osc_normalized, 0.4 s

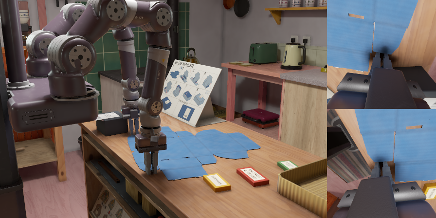R 299 -157 13, -2 -2 -100, 99 -17 -2, 11. L 410 220 13, 4 0 -100, -96 29 -4, 11. Base. Camera -182 -1109 516, 47 84 -26, 87 -49 -1

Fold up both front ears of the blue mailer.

[0.149, -0.158, 0.006, -0.009, 0.018, 0.190, 0.74, -0.108, -0.070, 0.015, 0.016, -0.035, 0.191, 0.75, 0.003, 0.004, 0.002]
